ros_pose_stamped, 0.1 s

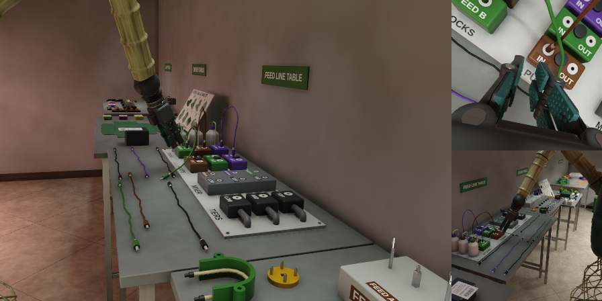R 786 -60 108, 46 4 -89, 11 -99 1, 20. Camera 215 -1279 378, 54 82 -22, 84 -54 4
pose: {position: {x: 0.7863, y: -0.0600, z: 0.1082}, orientation: {x: -0.969, y: -0.055, z: -0.239, w: 0.009}}
gripper: {position: 0.0202}

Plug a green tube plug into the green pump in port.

pose: {position: {x: 0.7758, y: -0.0859, z: 0.1019}, orientation: {x: -0.980, y: -0.081, z: -0.179, w: 0.011}}
